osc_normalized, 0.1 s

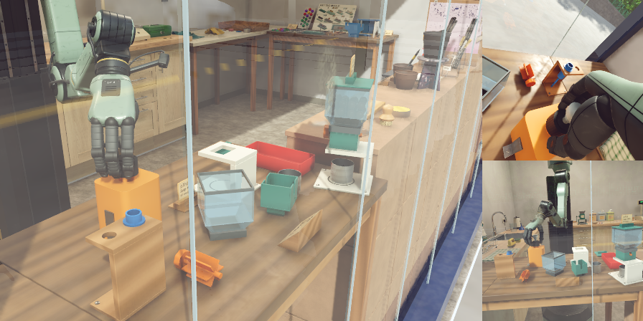R 485 -298 154, 0 1 -100, 49 -87 0, 51, tips 20 21 149, 27 91 150, 5 92 150, -16 92 146. Camera 1003 -984 490, -35 86 -37, 92 38 1

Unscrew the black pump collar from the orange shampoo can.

[0.000, 0.002, 0.000, 0.002, -0.006, -0.243, 0.11, 0.000, 0.000, 0.000, 0.000, 0.000, 0.000, 0.000, 0.000, 0.000, 0.000, 0.000, 0.000]
